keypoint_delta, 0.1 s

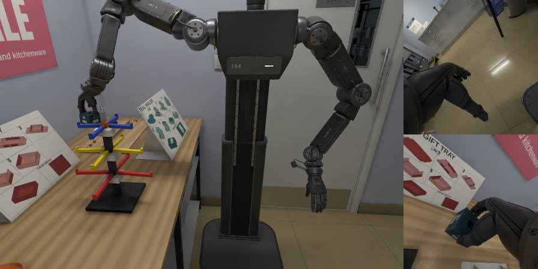R -445 294 904, 0 100 0, -89 0 46, 52, tips 14 6 105, 18 70 105, 4 70 106, -8 34 55, -18 33 50. L 450 673 827, 0 100 0, 9 0 100, 81, tips 13 10 103, 18 -89 104, 3 -90 105, -11 -90 102, -24 -88 86. Base. Camera 1386, -1 39 92, 100 2 0

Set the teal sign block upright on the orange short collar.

R502491498488499505512500489t500510500i500495500m500496500r500500501l500500500 L500500500t500500500 B500500500
